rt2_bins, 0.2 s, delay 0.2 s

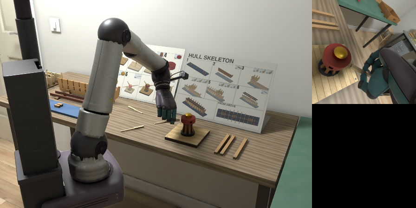R 410 115 870, -3 -6 -100, -22 -97 7, 0, tips 17 35 106, 19 55 108, 7 45 64, -10 42 58, -22 42 52. Base. Camera -116 -873 1439, 39 83 -40, 90 -43 -1

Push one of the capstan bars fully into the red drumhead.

0 128 127 128 128 130 127 255 128 128 128 128 128 128 128 128 128 128 128 128 128 128 128 128 128 128
